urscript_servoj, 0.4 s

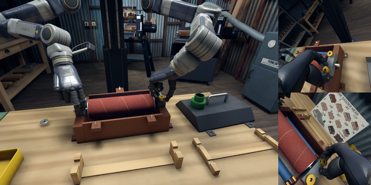R joints 56 70 -103 108 41 -56 44, 483 -154 117, 0 -2 -100, 95 32 -1, 27, tips 14 26 124, 24 67 126, 5 67 126, -10 42 56, -22 42 51. L joints 28 76 -92 55 114 -95 -113, 487 146 118, 0 1 -100, 76 65 0, 25, tips 15 -27 124, 23 -67 125, 7 -67 125, -10 -43 56, -22 -42 51. Torso joints 676. Base. Camera 936 -27 397, -86 16 -48, 19 98 0
servoj([0.9838, 1.2176, -1.7970, 1.8788, 0.7196, -0.9857, 0.7752]) # right
rq_move(184) # right
set_thumb([0.014, 0.026, 0.124]) # right
set_index([0.024, 0.067, 0.126]) # right
set_middle([0.005, 0.067, 0.126]) # right
set_ring([-0.010, 0.042, 0.056]) # right
set_little([-0.022, 0.042, 0.051]) # right
servoj([0.4902, 1.3271, -1.6099, 0.9604, 1.9817, -1.6499, -1.9715]) # left
rq_move(188) # left
set_thumb([0.015, -0.027, 0.124]) # left
set_index([0.023, -0.067, 0.125]) # left
set_middle([0.007, -0.067, 0.125]) # left
set_ring([-0.010, -0.043, 0.056]) # left
set_little([-0.022, -0.042, 0.051]) # left
set_torso([0.676])
set_base([0.000, 0.000, 0.0000])

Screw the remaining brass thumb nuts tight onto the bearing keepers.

servoj([0.9918, 1.3735, -1.8436, 1.7005, 1.4524, -0.7029, -0.2050]) # right
rq_move(180) # right
set_thumb([0.015, 0.026, 0.124]) # right
set_index([0.023, 0.069, 0.126]) # right
set_middle([0.006, 0.068, 0.125]) # right
set_ring([-0.010, 0.041, 0.062]) # right
set_little([-0.021, 0.040, 0.057]) # right
servoj([0.7266, 1.2747, -1.5997, 1.2239, 1.9476, -1.3339, -1.4602]) # left
rq_move(183) # left
set_thumb([0.015, -0.026, 0.124]) # left
set_index([0.023, -0.068, 0.125]) # left
set_middle([0.007, -0.069, 0.125]) # left
set_ring([-0.010, -0.041, 0.063]) # left
set_little([-0.021, -0.039, 0.057]) # left
set_base([0.000, 0.000, -0.0003])
